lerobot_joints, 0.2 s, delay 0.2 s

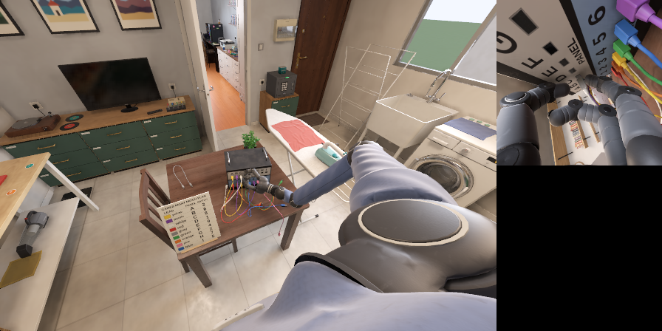R joints 51 59 -118 83 60 3 -68, 788 -439 899, 90 43 -6, -29 50 -81, 1, tips 0 -27 165, 15 19 178, -15 -25 119. Torso joints 918. Base. Camera 126 -54 1738, 61 -39 -69, -54 -84 0
{"j1.pos": 50.9, "j2.pos": 58.8, "j3.pos": -118.3, "j4.pos": 82.8, "j5.pos": 59.9, "j6.pos": 2.8, "j7.pos": -67.7, "grip.pos": 1, "thumb_x.pos": 0.0, "thumb_y.pos": -26.7, "thumb_z.pos": 164.7, "index_x.pos": 15.2, "index_y.pos": 18.7, "index_z.pos": 177.8, "middle_x.pos": -15.2, "middle_y.pos": -25.4, "middle_z.pos": 119.3, "t1.pos": 918.1, "forward.pos": 0.0, "left.pos": 0.0, "turn_left.pos": 0.0}

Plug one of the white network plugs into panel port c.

{"j1.pos": 49.5, "j2.pos": 63.5, "j3.pos": -115.7, "j4.pos": 89.0, "j5.pos": 55.8, "j6.pos": 1.3, "j7.pos": -39.9, "grip.pos": 2, "thumb_x.pos": 0.0, "thumb_y.pos": -28.7, "thumb_z.pos": 168.7, "index_x.pos": 15.2, "index_y.pos": 18.6, "index_z.pos": 177.9, "middle_x.pos": -15.2, "middle_y.pos": -25.4, "middle_z.pos": 119.3, "t1.pos": 918.9, "forward.pos": 0.0, "left.pos": 0.0, "turn_left.pos": 0.0}
